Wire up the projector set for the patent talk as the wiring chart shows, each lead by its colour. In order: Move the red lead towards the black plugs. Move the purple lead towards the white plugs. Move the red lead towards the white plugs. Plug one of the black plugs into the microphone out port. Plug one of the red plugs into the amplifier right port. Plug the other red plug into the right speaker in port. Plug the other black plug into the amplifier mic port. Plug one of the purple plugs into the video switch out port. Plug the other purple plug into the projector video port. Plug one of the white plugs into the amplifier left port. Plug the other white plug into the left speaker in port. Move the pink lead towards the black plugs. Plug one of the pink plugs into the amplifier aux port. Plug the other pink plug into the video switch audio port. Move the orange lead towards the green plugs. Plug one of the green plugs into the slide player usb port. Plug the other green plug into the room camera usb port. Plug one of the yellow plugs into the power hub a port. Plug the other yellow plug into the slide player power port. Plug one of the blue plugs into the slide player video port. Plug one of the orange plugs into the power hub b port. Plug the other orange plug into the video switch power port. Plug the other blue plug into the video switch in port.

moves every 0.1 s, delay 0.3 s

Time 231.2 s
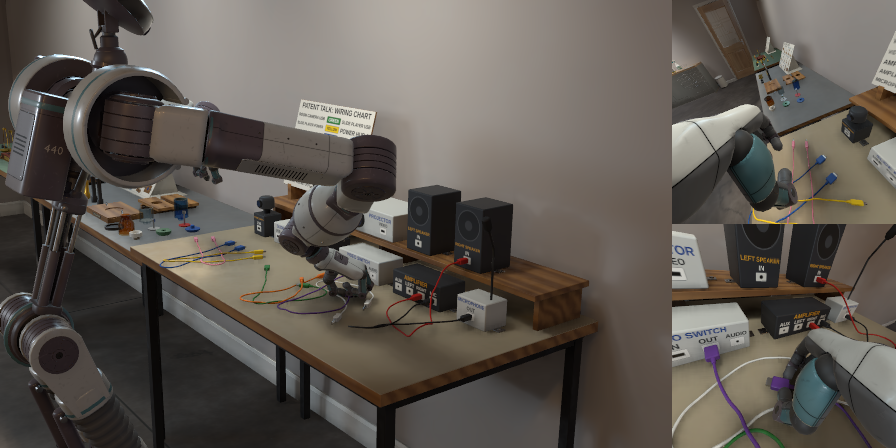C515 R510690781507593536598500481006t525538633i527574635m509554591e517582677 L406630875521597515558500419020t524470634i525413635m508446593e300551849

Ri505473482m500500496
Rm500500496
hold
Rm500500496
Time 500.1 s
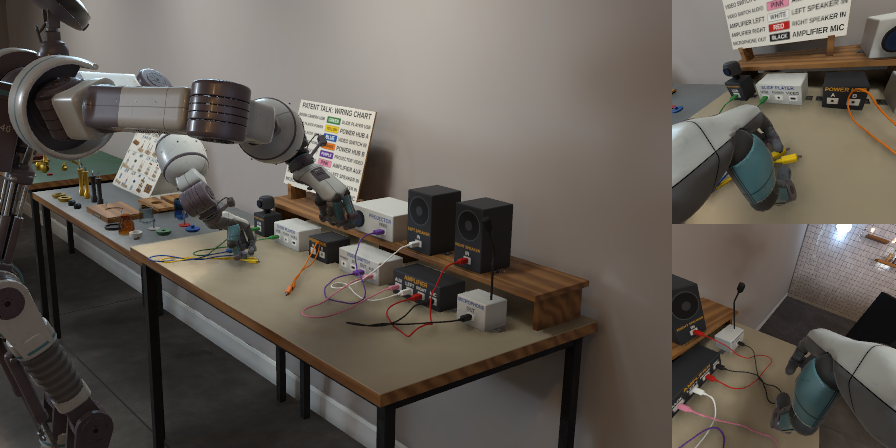C515 R502631742521597515558500418020t524530633i525586635m509554593e444549651 L435686855535593487466500406014t524466633i526418635m509446593e355568909

L501504482
L503504482
L502505483
L502501489
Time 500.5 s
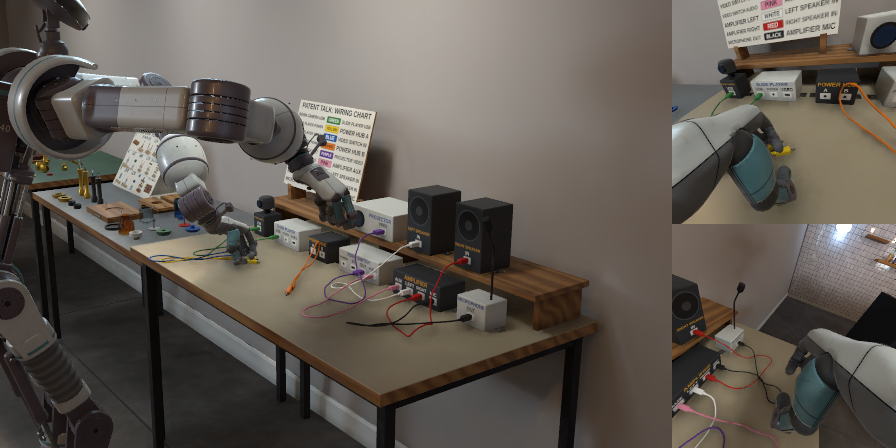C515 R502631742521597515558500418020t524530633i525586635m509554593e444549652 L436687850536593488465501406014t524466633i526418634m509446593e359570907

L500498494
L497495502i500500501
L496493507i500501500
L496494508
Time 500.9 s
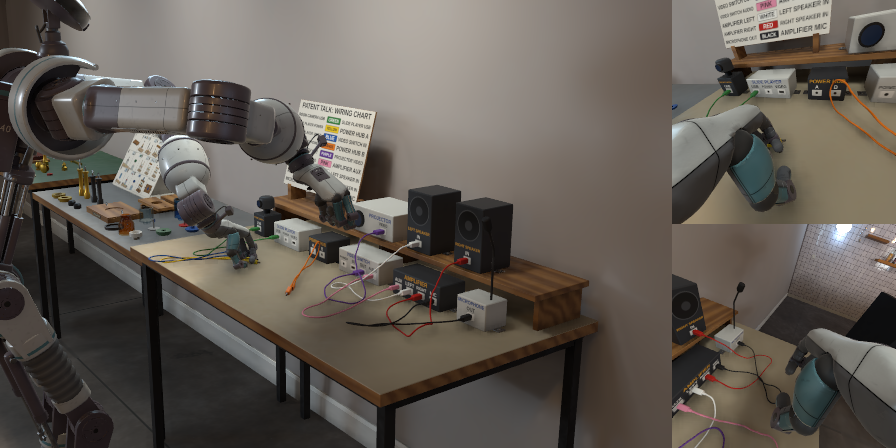C515 R502631742521597515558500418020t524530633i525586635m509554593e443549651 L436688845536593488465501406014t524466633i525417636m509446593e362572904

L497496505
Li500500499
hold
hold
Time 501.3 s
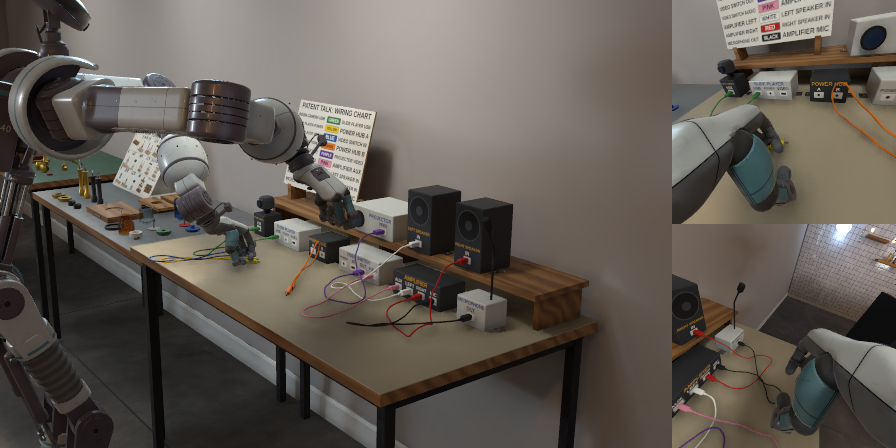C515 R502630742521597515558500418020t524530633i525586635m509554593e443549651 L435685847536593487465500406014t524466633i526418636m509446593e359569906

hold
L501500502t500498500i500502500
L503500504
L507500507t501492497i501507497m500500497
L509499510t500499500i500501500m499500500
